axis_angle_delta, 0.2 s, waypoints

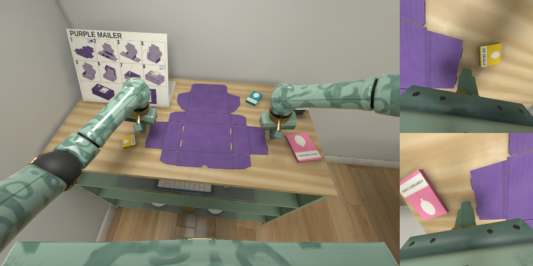R 507 -288 833, 0 -17 -99, 7 98 -17, 0. L 536 233 832, 1 17 -99, 7 98 17, 0. Base. Head 0 55. Camera 126 0 1398, 57 0 -82, 0 -100 0

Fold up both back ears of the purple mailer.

right position: -0.1 0.2 -1.0
left position: 0.0 -0.1 -0.9
base: 0.0 0.0 0.0
